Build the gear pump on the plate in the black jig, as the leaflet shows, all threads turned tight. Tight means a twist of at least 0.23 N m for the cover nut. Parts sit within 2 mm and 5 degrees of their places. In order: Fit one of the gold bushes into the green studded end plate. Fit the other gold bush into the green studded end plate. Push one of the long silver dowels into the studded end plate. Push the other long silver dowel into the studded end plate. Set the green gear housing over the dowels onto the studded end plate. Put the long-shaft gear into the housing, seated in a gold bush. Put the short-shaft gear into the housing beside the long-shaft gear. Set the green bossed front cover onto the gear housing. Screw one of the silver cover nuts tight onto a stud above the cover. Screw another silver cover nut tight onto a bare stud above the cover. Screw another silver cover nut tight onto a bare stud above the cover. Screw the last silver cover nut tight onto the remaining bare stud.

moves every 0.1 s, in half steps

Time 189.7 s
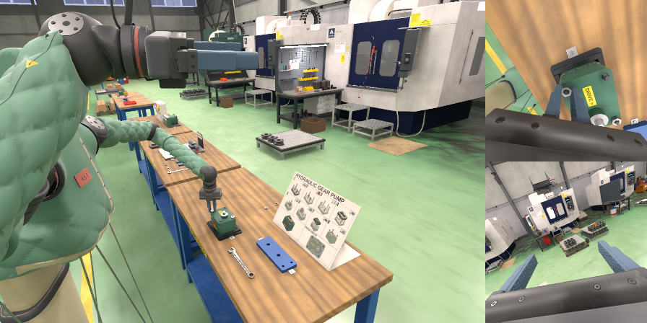C522 R500500355598507518517511402110e403577260 L449696560500600500598500479017e356602637

L498500502502606500500
L498500502502614500500
L500500502500616500500e516492499
L500498502500620500500
L500498500500616500500
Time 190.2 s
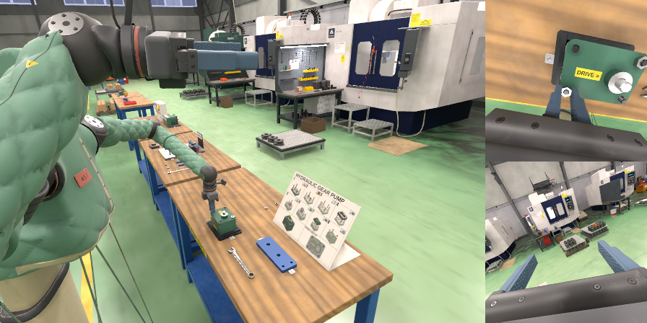C522 R500500355598507518517511402110e403577260 L448696560500600500532500405017e358600637

L500498500500616500500
L500498500498616500500
L500498500498618498500e510492500
L500498500498616498500
L500498500500618500500
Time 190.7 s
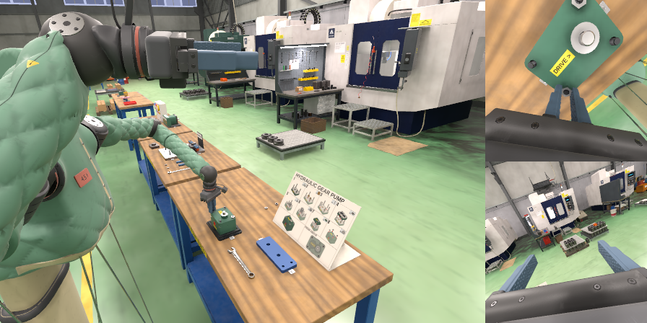C522 R500500355598507518517511402110e403577260 L448696560500600500434500424017e359598638

L498498498500618500500
L498498498500618500500e515494499
L498498498498618500500
L498498498498618500500
L498498498498618500500
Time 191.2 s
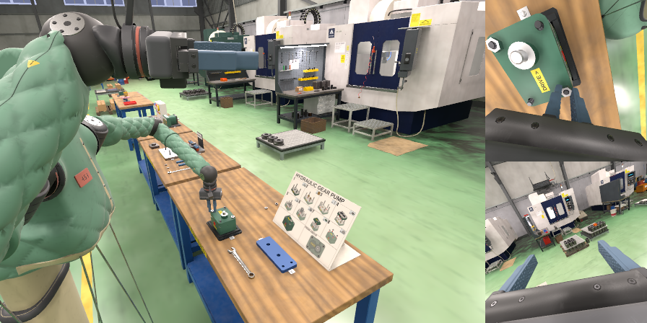C522 R500500355598507518517511402110e403577260 L449696560500600500400500510017e360596638

L498498498500616500500e515494499
L498498498500620500500
L496498497500618500500
L496498497500616500500
L496498499500616500500e515492499
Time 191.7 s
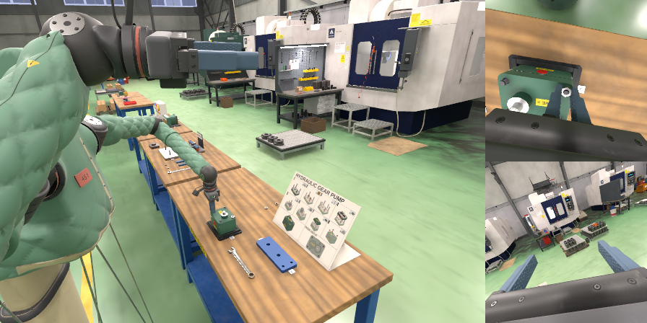C522 R500500355598507518517511402110e403577260 L449696560500600500469500595017e362594638

L496498499500618500500
L496498499500618502500
L496498499500586502500
L496498499500540500500
hold
